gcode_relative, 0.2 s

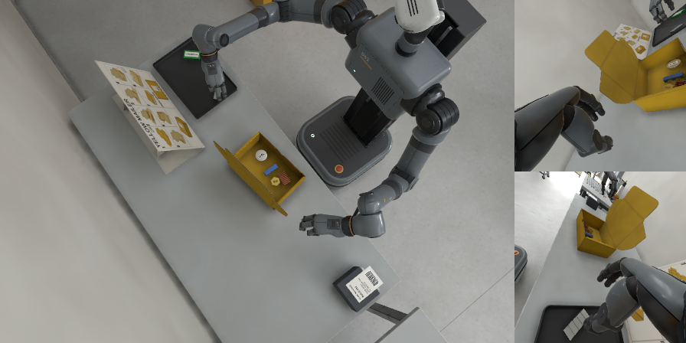R 524 -376 122, 0 0 -100, 42 91 0, 70, tips 17 3 124, 27 90 125, 6 90 124, -13 41 67. L 576 270 194, 35 -9 -93, -68 66 -32, 40, tips 17 -19 123, 26 -75 125, 6 -75 125, -13 -40 67. Base. Camera 792 248 1511, -13 -18 -97, -81 58 0

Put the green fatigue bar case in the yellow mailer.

T1 G91 G1 X-3.3 Y-48.0 Z-3.2 A-0.3 B-0.3 C-2.1 S70.0
T2 G91 G1 X0.0 Y0.0 Z0.0 A0.0 B0.0 C0.0 S40.5
